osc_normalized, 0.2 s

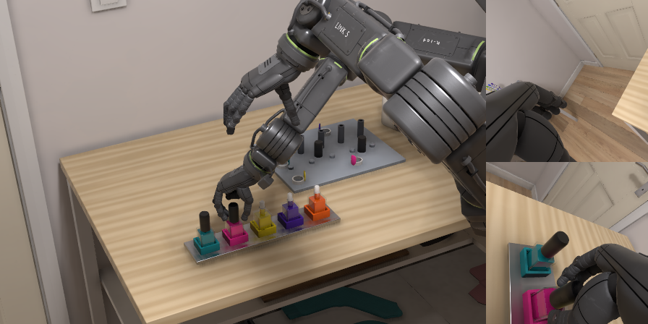R 583 5 69, -1 -1 -100, 100 7 -1, 26, tips 12 19 104, 20 58 106, 4 57 105, -8 34 51, -18 33 46. L 433 217 412, 0 0 -100, -93 -38 0, 81, tips 13 10 103, 18 -89 104, 3 -90 105, -11 -90 102, -24 -88 86. Base. Camera 35 1256 993, 33 -80 -51, -93 -36 -4

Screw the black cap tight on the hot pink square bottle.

[-0.005, -0.005, -0.003, -0.002, 0.007, 0.601, 0.36, 0.000, 0.000, 0.000, 0.000, 0.000, 0.000, 0.006, 0.004, 0.006, 0.000, 0.000, 0.009, -0.003, 0.000, 0.019, 0.000, 0.000, 0.000, 0.000, 0.000, 0.000, -1.00, 0.000, 0.000, 0.000, 0.000, 0.000, 0.000, 0.000, 0.000, 0.000, 0.000, 0.000, 0.000, 0.000, 0.000, 0.000, 0.000, 0.000, 0.000]
